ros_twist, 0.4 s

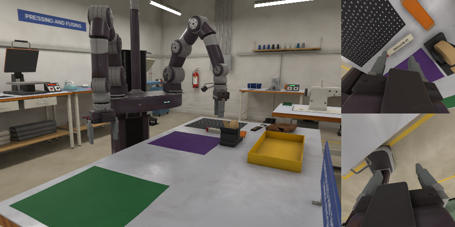R 251 -329 904, 0 0 -100, 0 -100 0, 94. L 374 243 964, 0 0 -100, 85 -53 0, 60. Base. Camera 1190 -677 1195, -79 59 -19, 60 80 0

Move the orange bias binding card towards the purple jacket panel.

right_twist: {linear: {x: 0.000, y: 0.000, z: 0.000}, angular: {x: 0.00, y: 0.00, z: 0.00}}
right_gripper: {position: 0.094}
left_twist: {linear: {x: 0.059, y: 0.049, z: 0.012}, angular: {x: -0.01, y: 0.01, z: 0.64}}
left_gripper: {position: 0.060}
cmd_vel: {linear: {x: 0.000, y: 0.000}, angular: {z: 0.000}}
